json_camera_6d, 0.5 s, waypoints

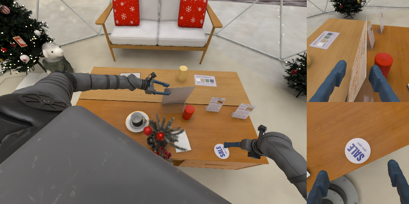R 460 255 687, 7 39 92, 94 28 -19, 110. L 94 -85 851, 87 11 48, 10 91 -40, 44. Camera 1414, 0 -56 -83
{"right": {"position": [0.460, 0.255, 0.687], "rotation": [0.327, -0.880, 0.344, 0.942, 0.277, -0.188], "gripper": 0.110}, "left": {"position": [0.094, -0.085, 0.851], "rotation": [0.480, -0.400, -0.781, 0.102, 0.910, -0.403], "gripper": 0.044}}

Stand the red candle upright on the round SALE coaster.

{"right": {"position": [0.460, 0.256, 0.687], "rotation": [0.327, -0.880, 0.344, 0.942, 0.277, -0.188], "gripper": 0.110}, "left": {"position": [0.101, -0.084, 0.852], "rotation": [0.690, -0.357, -0.629, 0.098, 0.908, -0.407], "gripper": 0.044}}
